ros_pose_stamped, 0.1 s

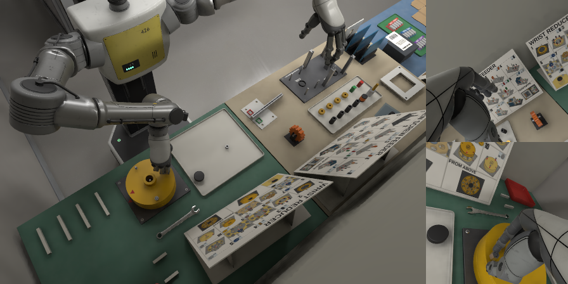R 526 -141 86, 0 0 -100, 82 -58 0, 7, tips 16 36 134, 17 71 137, 6 47 80, -11 44 71. L 592 384 404, 0 0 -100, -100 0 0, 104, tips 9 10 133, 25 -112 135, 7 -113 135, -11 -113 131. Base. Camera 915 -279 1025, -35 31 -88, 60 80 4
right_pose: {position: {x: 0.5256, y: -0.1406, z: 0.0857}, orientation: {x: -0.888, y: -0.459, z: -0.001, w: 0.002}}
right_gripper: {position: 0.0068}
right_thumb: {thumb_x: 0.0161, thumb_y: 0.0358, thumb_z: 0.1343}
right_index: {index_x: 0.0167, index_y: 0.0707, index_z: 0.1368}
right_middle: {middle_x: 0.0065, middle_y: 0.0470, middle_z: 0.0801}
right_ring: {ring_x: -0.0107, ring_y: 0.0439, ring_z: 0.0708}
left_pose: {position: {x: 0.5921, y: 0.3836, z: 0.4036}, orientation: {x: 0.707, y: -0.707, z: 0.000, w: 0.002}}
left_gripper: {position: 0.1037}
left_thumb: {thumb_x: 0.0088, thumb_y: 0.0099, thumb_z: 0.1331}
left_index: {index_x: 0.0249, index_y: -0.1125, index_z: 0.1348}
left_middle: {middle_x: 0.0065, middle_y: -0.1126, middle_z: 0.1353}
left_ring: {ring_x: -0.0113, ring_y: -0.1132, ring_z: 0.1313}
base: {forward: 0.0000, left: 0.0000, turn_left: 0.000}

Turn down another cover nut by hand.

right_pose: {position: {x: 0.5292, y: -0.1596, z: 0.0852}, orientation: {x: -0.889, y: -0.459, z: 0.001, w: 0.002}}
right_gripper: {position: 0.0044}
right_thumb: {thumb_x: 0.0159, thumb_y: 0.0360, thumb_z: 0.1345}
right_index: {index_x: 0.0170, index_y: 0.0653, index_z: 0.1354}
right_middle: {middle_x: 0.0064, middle_y: 0.0469, middle_z: 0.0800}
right_ring: {ring_x: -0.0107, ring_y: 0.0439, ring_z: 0.0709}
left_pose: {position: {x: 0.5904, y: 0.3814, z: 0.4051}, orientation: {x: 0.707, y: -0.707, z: -0.001, w: 0.001}}
base: {forward: -0.0001, left: -0.0001, turn_left: 0.000}
